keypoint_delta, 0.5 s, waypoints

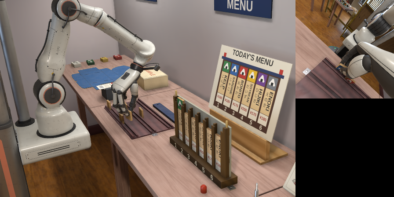R -141 634 1517, 0 100 1, -82 0 -57, 5, tips 21 53 176, 33 78 178, 9 80 178, -14 57 86, -30 57 78. Base. Camera 732, -3 36 93, 100 8 0

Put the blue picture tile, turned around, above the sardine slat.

R531470472489500499507500493t502515495i498492497m500494497r499502494l499502495 B499500500
